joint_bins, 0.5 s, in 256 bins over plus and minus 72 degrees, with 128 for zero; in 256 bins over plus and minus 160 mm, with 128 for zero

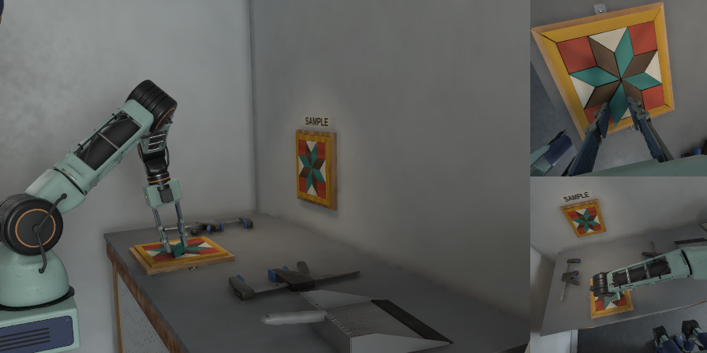R joints -15 51 57 89 -57 68 -3, 424 408 59, 18 -6 -98, 98 0 18, 37. Torso joints 306. Base. Camera 17 -1130 472, 41 90 -14, 91 -42 -3

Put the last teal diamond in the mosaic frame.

135 135 132 121 137 128 116 52 128 128 128 128
